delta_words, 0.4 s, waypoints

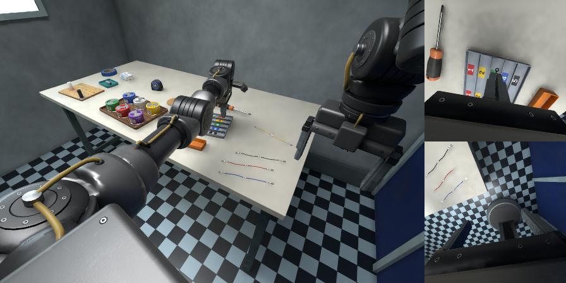R 229 272 251, 0 100 0, 77 0 -64, 110. L 52 460 757, 2 100 8, -31 8 -95, 3. Camera 536, 0 64 77, 100 0 0

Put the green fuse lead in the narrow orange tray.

R up 102 L up 102 tipaway 0 close 3
